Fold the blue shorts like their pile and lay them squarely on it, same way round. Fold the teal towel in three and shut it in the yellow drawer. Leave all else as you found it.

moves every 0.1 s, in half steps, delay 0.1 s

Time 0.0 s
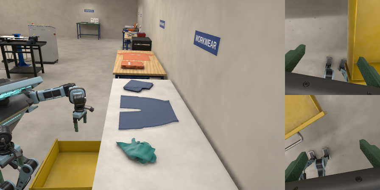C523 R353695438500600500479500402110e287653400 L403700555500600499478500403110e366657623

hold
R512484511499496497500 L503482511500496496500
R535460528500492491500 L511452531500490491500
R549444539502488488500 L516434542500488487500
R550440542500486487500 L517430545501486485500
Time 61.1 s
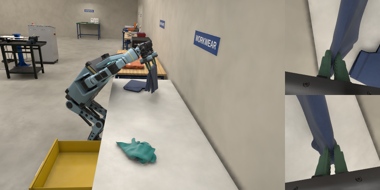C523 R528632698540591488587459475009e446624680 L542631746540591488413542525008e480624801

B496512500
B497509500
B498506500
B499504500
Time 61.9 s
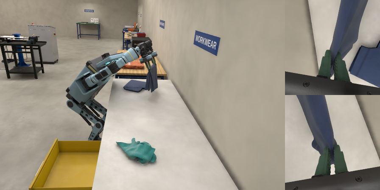C523 R528632703540591488587459475009e445624686 L542631751540591488413542526008e479624808

B499503500
B499504500
B498505499
B498506499
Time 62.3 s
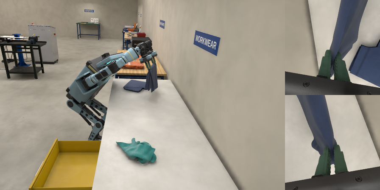C523 R528632705540591488587459475009e445624687 L542631753540591488413542526008e479624809

B498507500
B498507500
B497508500
B497508500
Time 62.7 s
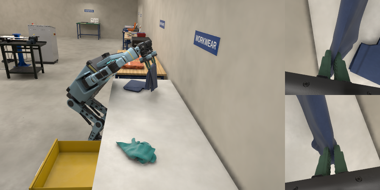C523 R528632708540591488587459474009e445624690 L542631756540591488413542526008e479624812

B497509500
B497509499
B497509499
B497510500
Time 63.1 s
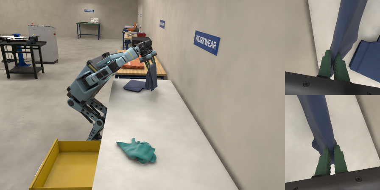C523 R527632712540591488587459474009e445624694 L541631760540591488413542526008e479624816

B497510500
B496510500
B496510500
B497510499
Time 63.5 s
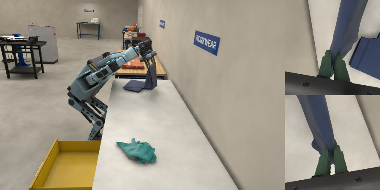C523 R527632716539591488587459474009e444624699 L541631764540591488413542526008e479624821

B497510499
B497510500
B496510500
B496509500
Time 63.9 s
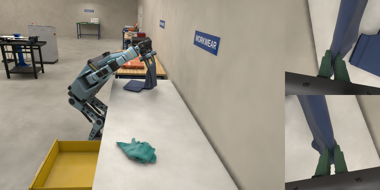C523 R527632721540591488587459474009e444624703 L541631769540591488413542526008e479624825

B497509500
B498508500
B498508499
B497507499
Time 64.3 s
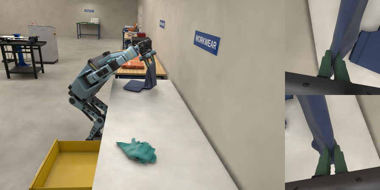C523 R526632725540591488587459474009e444624707 L541631773540591488413542526008e478624829

B497507500
B498506500
B499505500
B499504500
